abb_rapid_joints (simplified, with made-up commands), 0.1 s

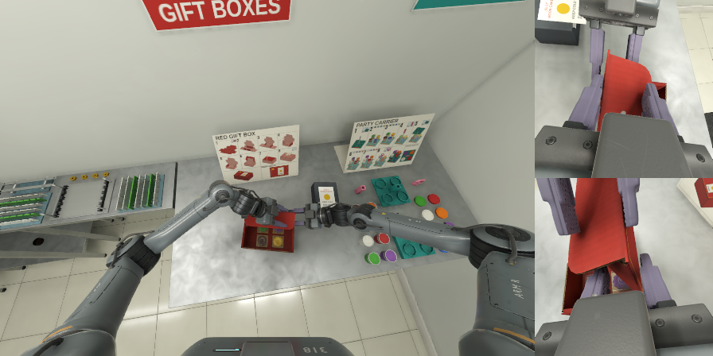R joints 58 52 -113 97 -5 20 41, 378 -103 1035, 6 85 -53, 100 -7 0, 40. L joints 31 24 -56 96 -63 -15 30, 367 -64 1086, -10 -70 -70, -99 14 0, 51. Torso joints 697. Base. Head 0 66. Camera 220 0 1807, 41 0 -91, 0 -100 0
T_ROB_R: MoveAbsJ [57.5,51.8,-112.7,96.9,-4.8,20.3,40.9], v10, fine, tool0;
T_ROB_R: g_MoveTo 40.1;
T_ROB_L: MoveAbsJ [30.9,24.0,-55.8,96.0,-62.8,-15.5,30.3], v10, fine, tool0;
T_ROB_L: g_MoveTo 50.6;
Set_torso [697.0];
Set_base [0.0,0.0,0.0];
Set_head [-0.1,65.9];

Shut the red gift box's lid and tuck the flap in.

T_ROB_R: MoveAbsJ [57.5,57.9,-113.4,98.3,-5.5,24.2,37.8], v300, fine, tool0;
T_ROB_L: MoveAbsJ [28.5,25.5,-56.4,98.8,-60.0,-17.8,28.3], v150, fine, tool0;
T_ROB_L: g_MoveTo 50.2;
Set_base [-0.1,0.0,0.0];
